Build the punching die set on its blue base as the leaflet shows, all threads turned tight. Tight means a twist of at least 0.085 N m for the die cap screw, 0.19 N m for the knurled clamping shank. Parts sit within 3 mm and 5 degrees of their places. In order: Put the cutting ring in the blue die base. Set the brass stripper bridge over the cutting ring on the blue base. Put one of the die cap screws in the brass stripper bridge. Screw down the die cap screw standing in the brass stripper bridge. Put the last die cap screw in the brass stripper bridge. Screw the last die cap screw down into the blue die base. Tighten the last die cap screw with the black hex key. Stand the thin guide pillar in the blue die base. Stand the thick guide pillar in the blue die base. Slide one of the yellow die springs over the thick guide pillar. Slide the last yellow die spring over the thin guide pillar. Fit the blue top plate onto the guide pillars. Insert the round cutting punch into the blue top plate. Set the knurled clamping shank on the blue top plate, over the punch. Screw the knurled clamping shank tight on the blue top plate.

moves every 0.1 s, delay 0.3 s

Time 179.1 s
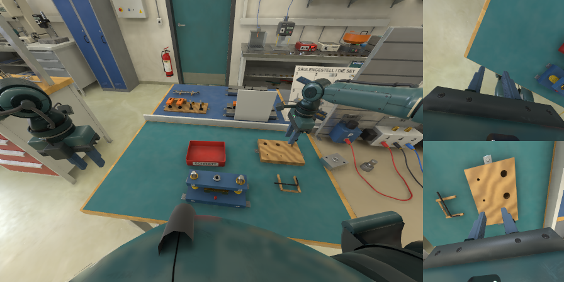C545 R584604358499600500509500600034e616531292 L411586310500600500598500517038e369522248 E490545

hold
hold
R499504501
R499508501
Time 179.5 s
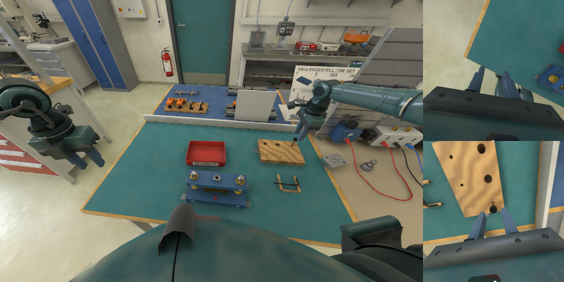C545 R596607365499600500509500600034e614533294 L411586310500600500598500517038e369522248 E490545

R498512501499500500500
R499512500
R499508500
hold
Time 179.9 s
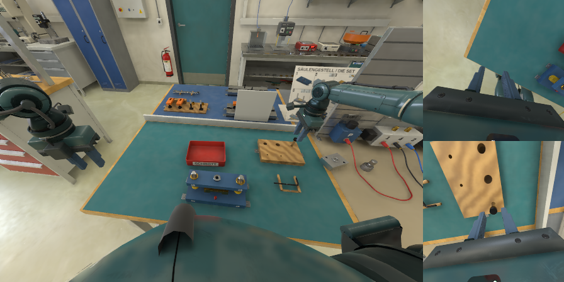C545 R596609365500600500508500600034e614534294 L411586310500600500598500517038e369522248 E490545

R500500500
R500500500500500500466
hold
hold
hold
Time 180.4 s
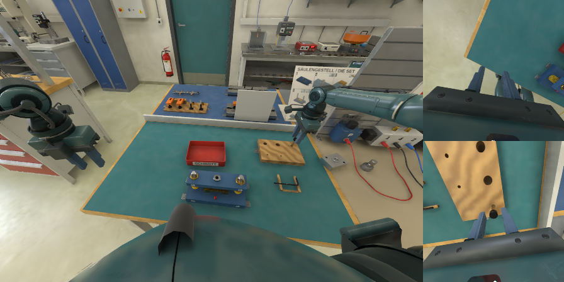C545 R596612365500600500508500600034e613535296 L411586310500600500598500517038e369522248 E490545

hold
hold
hold
hold
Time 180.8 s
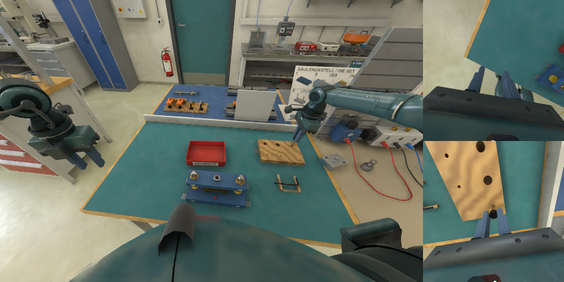C545 R596612365500600500508500600017e613535296 L411586310500600500598500517038e369522248 E490545

R500489500
R499479499
R491473494e504488495
R480475488
R467479481
R457486474
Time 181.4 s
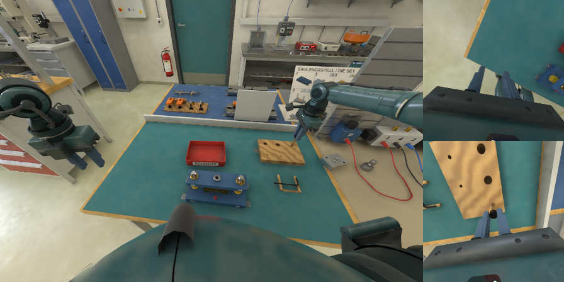C545 R595608365500600500508500600017e614534295 L411586310500600500598500517038e369522248 E490545

R452489471
R451489471e499492500
R451489471
R450489471
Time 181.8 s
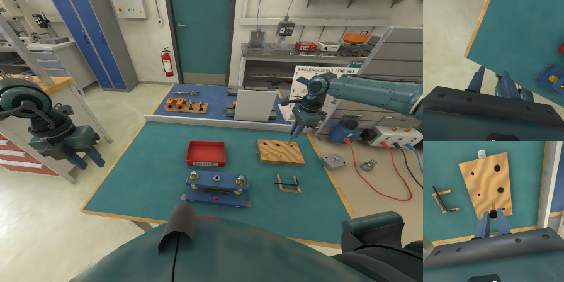C545 R583599358500600500508500600017e616530292 L411586310500600500598500517038e369522248 E490545

R451489471
R451489471
R451489471e482488517
R451489472
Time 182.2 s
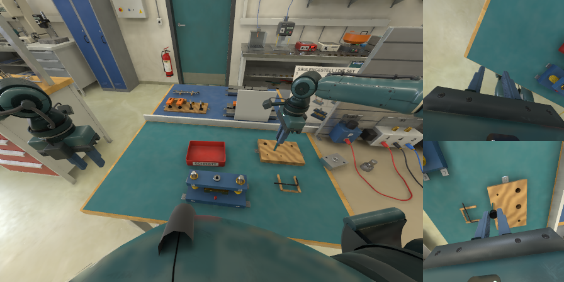C545 R562595345500600500508500600017e615528293 L411586310500600500598500517038e370522248 E490545

R450489471
R451489471
R452489471
R451489471e461486522
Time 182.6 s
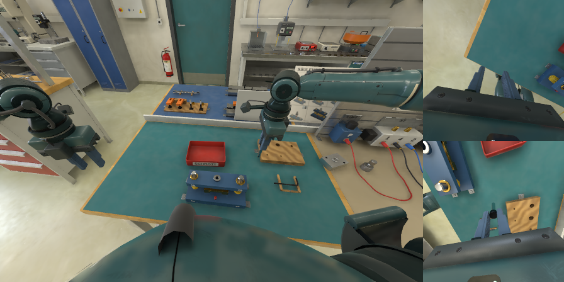C545 R542590333500600500508500600017e608523299 L411586311500600500598500517038e369522248 E490545

R450491471e458484521
R453494472e456486518
R462502477
R474509484
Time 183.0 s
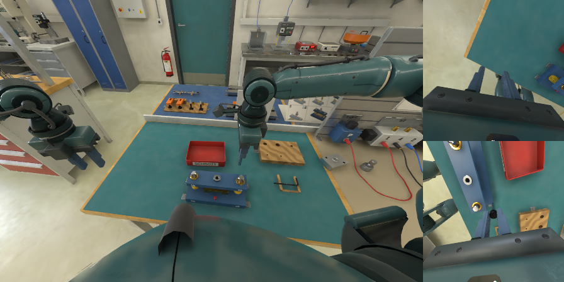C545 R521585321500600500508500600017e594519309 L411586310500600500598500517038e369522248 E490545

R487508492
R496503498
hold
hold
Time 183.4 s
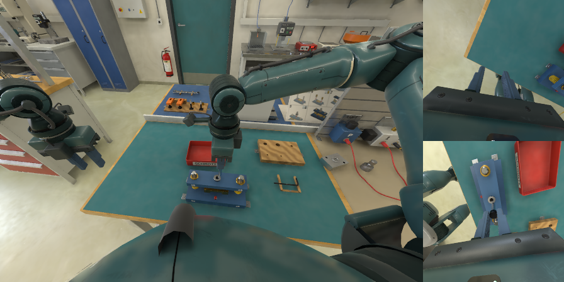C545 R505586311500600500508500600017e579515315 L411586310500600500598500517038e370522248 E490545

R500501501
R500502501
R500503501
R501504501
R500505501
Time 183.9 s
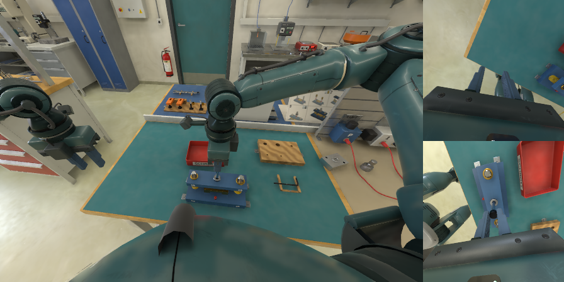C545 R504587311500600500508500600017e577516316 L411586310500600500598500517038e370522248 E490545

R500505500
R500503500
hold
hold
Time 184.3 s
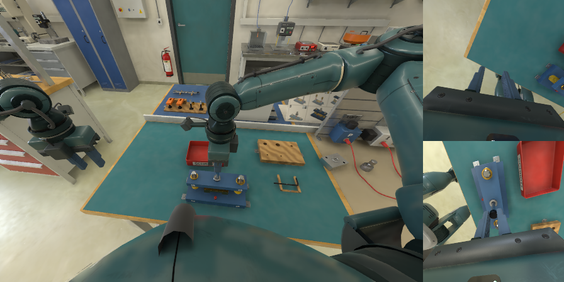C545 R504588311500600500508500600017e577517316 L411586310500600500598500517038e369522248 E490545

R500507500
R500515500
R500519500
R500519500
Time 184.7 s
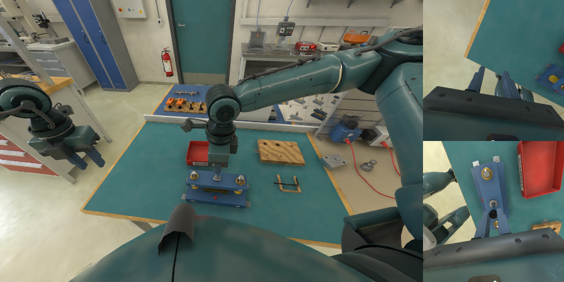C545 R504589311500600500508500600017e577517316 L411586310500600500598500517038e369522248 E490545

R500518500
R500518500
R500514500
R500511500
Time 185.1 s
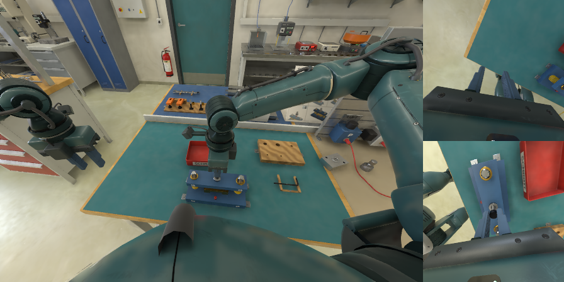C545 R504596311500600500508500600017e576521317 L411586310500600500598500517038e369522248 E490545

hold
R500502500
hold
hold
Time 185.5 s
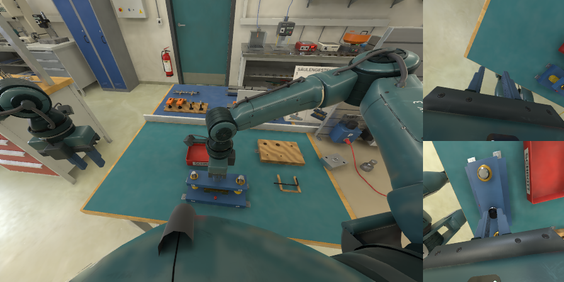C545 R504602311500600500508500600017e576525318 L411586310500600500598500517038e369522248 E490545

R500501500500500500510
hold
hold
hold
hold
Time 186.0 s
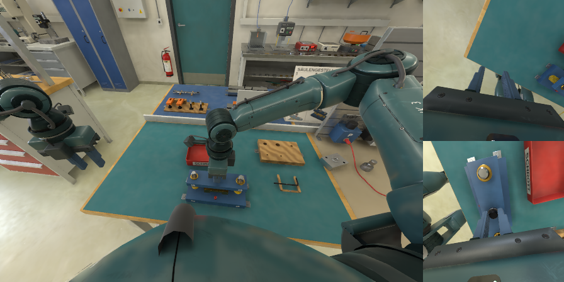C545 R504603311500600500508500600024e575525318 L411586310500600500598500517038e369522248 E490545

hold
R505485501500500500529e506489496
R512473502e515483492
R529475505500499500500e532488486
R545487507500498500500e547496479
R555495508500497500500
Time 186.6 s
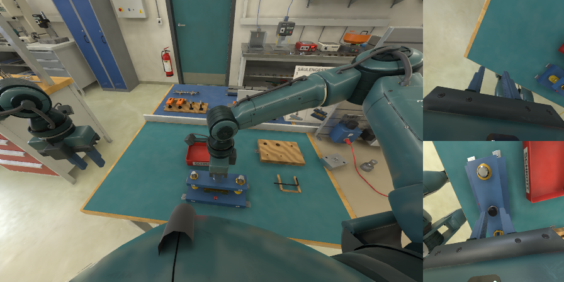C545 R505599311500600500508500600033e576523318 L411586310500600500598500517038e370522248 E490545

R557499508500497500500
R556502508500497499500
R555504509500497499500
R556506509
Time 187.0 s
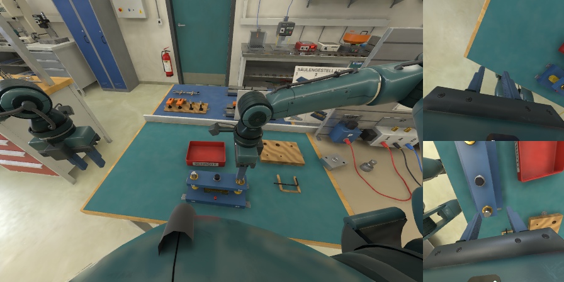C545 R524594314499600500505500600056e594521309 L411586310500600500598500517038e369522248 E490545

R556507509500498500500
R555507508500497499500
R555507509500497499500
R555506509500497499500
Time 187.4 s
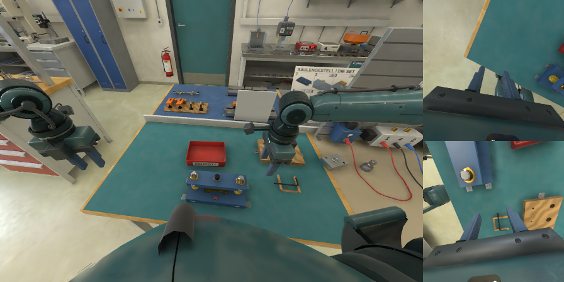C545 R547596318499600500502500600056e614527293 L411586310500600500598500517038e369522248 E490545

R556506509
R555507508500497499500
R555507508500497500500
R555506509500497500500
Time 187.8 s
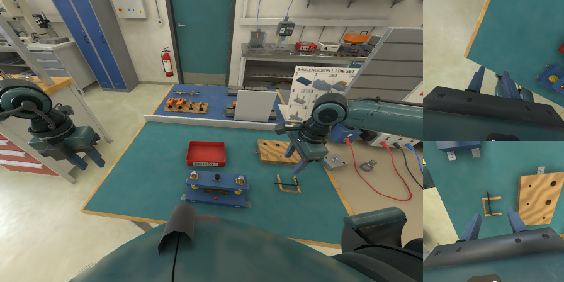C545 R571599321500600500497500600056e626533275 L411586310500600500598500517038e369522248 E490545

R556506509
R556507508500497499500e502507483
R555507508501497499500e501507487
R554506509501497499500e500505491
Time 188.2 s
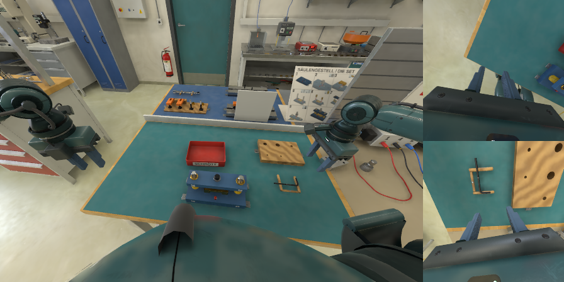C545 R594601325499600499494501600056e630537261 L411586310500600500598500517038e369522248 E490545

R555506509500497499500e500502497
R555506509500497499500
R556507509
R554506509501498500500
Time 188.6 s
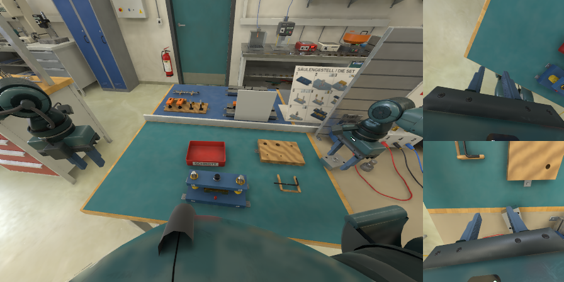C545 R617604328500600500490500599056e631540256 L411586311500600500598500517038e369522248 E490545

R555506509500497500500
R555506509500497499500
R554507509500497499500
R548509508500497499500
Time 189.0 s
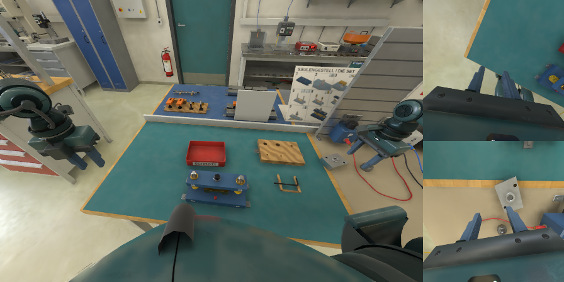C545 R640607332499600500487500599056e631539258 L411586310500600500598500517038e369522248 E490545

R539510507
R523507505501499499500
hold
hold
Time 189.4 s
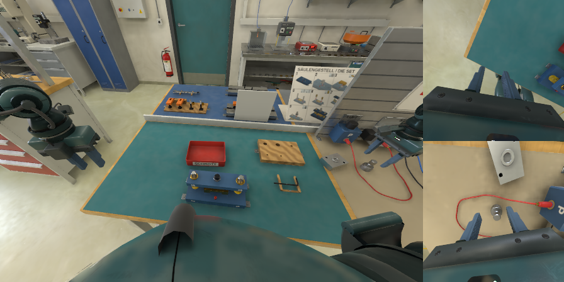C545 R662610335499600499483501598056e628537269 L411586310500600500598500517038e369522248 E490545

hold
R501505501
R502510502
R501516502
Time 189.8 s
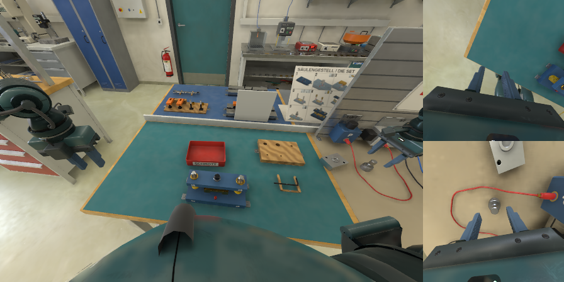C545 R665611336500600500482500598056e626537275 L411586310500600500598500517038e369522248 E490545

R500520502
R500523501
R501524500
R501521500
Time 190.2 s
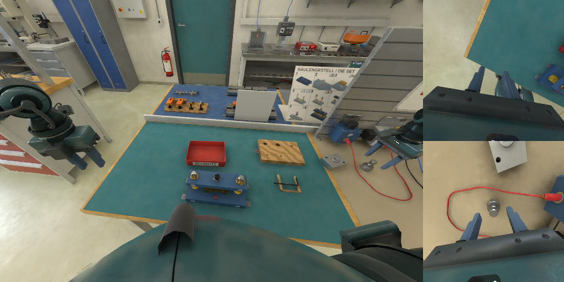C545 R666616337500600500482500598056e625538277 L411586310500600500598500517038e369522248 E490545

R500517500
R500509500
hold
R500500500
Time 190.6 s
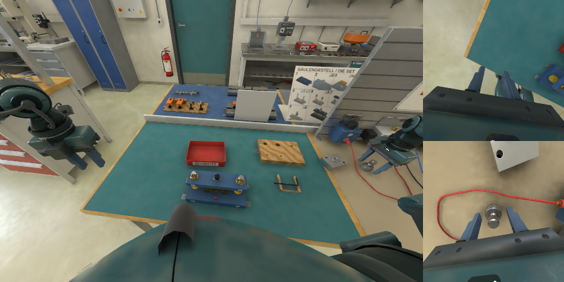C545 R666625337500600500482500598056e623543281 L411586310500600500598500517038e369522248 E490545

R500500500500500500460
R500500500500500500460
R500500500500500500460
R500500500500500500460
R500500500500500500463
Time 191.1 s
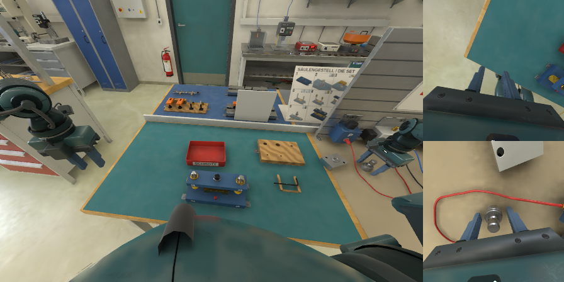C545 R666627337500600500482500598050e622544282 L411586310500600500598500517038e369522248 E490545

hold
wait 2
R498483500500499500500
R495465499500498500500
R486455497500495500500
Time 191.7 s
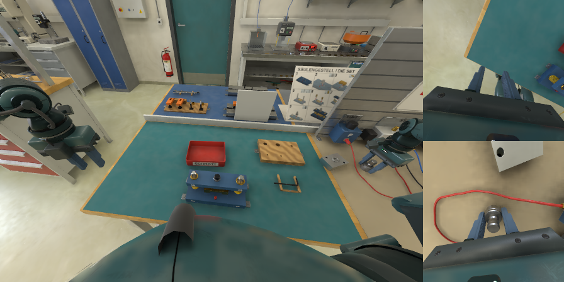C545 R666627337500600500482500598035e622544282 L411586310500600500598500517038e369522248 E490545

R476458495500491500500
R462471494500486500500
R451485493500482500500
R445492492500480501500
